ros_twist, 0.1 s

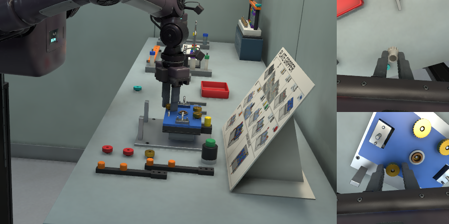R 485 -24 82, 0 0 -100, 66 -75 0, 33. L 441 305 183, 0 0 -100, -35 -94 0, 17. Base. Camera 653 -1411 525, -12 94 -32, 99 14 6

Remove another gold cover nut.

right_twist: {linear: {x: 0.002, y: 0.003, z: 0.002}, angular: {x: 0.00, y: 0.00, z: -0.02}}
right_gripper: {position: 0.000}
left_twist: {linear: {x: 0.000, y: 0.000, z: 0.000}, angular: {x: 0.00, y: 0.00, z: 0.00}}
left_gripper: {position: 0.000}
cmd_vel: {linear: {x: 0.000, y: 0.000}, angular: {z: 0.00}}
